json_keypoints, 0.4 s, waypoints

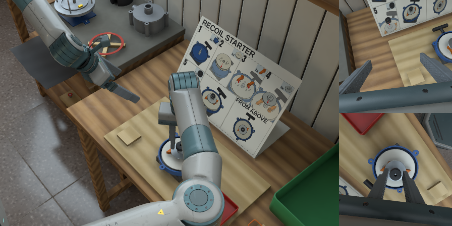R 648 -13 105, 0 0 -100, -79 61 0, 37. L 585 229 184, 59 -1 -81, -2 -100 0, 128. Base. Camera 265 -604 1089, 32 56 -76, 87 -50 0
{"right": {"points": [648.0, -13.3, 225.1, 670.2, -30.6, 105.0, 624.9, 4.3, 105.3]}, "left": {"points": [513.7, 230.1, 280.9, 583.5, 154.7, 184.3, 585.9, 302.7, 184.0]}, "base": [0.0, 0.0, 0.000]}

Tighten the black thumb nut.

{"right": {"points": [648.0, -13.4, 225.2, 665.7, -26.5, 105.1, 629.3, 0.0, 105.3]}, "left": {"points": [513.8, 230.0, 280.9, 583.5, 154.7, 184.2, 586.0, 302.7, 184.0]}}
